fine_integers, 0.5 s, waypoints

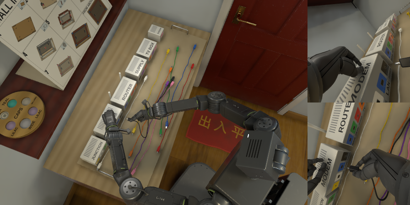R 621 46 78, 36 86 -37, 37 -50 -79, 3, tips 13 28 105, 15 49 106, 5 38 53, -9 36 47, -18 35 43. L 716 107 106, 40 -26 -88, -74 47 -48, 0, tips 13 -35 102, 13 -51 106, 5 -37 63, -8 -34 55, -18 -33 50. Base. Camera 238 367 1397, 25 -33 -91, -76 -65 3
62062,4640,7804,-19966,-1656,-6283,323,1313,2793,10462,1464,4919,10580,548,3833,5274,-868,3608,4696,-1826,3460,4272,71596,10653,10590,-13718,24793,-6337,0,1349,-3507,10232,1296,-5110,10553,525,-3657,6267,-843,-3394,5523,-1798,-3303,5008,0,0,0

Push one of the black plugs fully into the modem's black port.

64621,3521,5590,-20267,1826,-6152,0,1476,4178,9986,1604,3518,10021,547,3833,5263,-912,3649,4733,-1795,3462,4276,71882,10419,9495,-13733,24823,-6247,1781,1115,-1301,10658,1343,-5083,10550,523,-3648,6267,-851,-3423,5456,-1812,-3339,4942,12,-6,-4
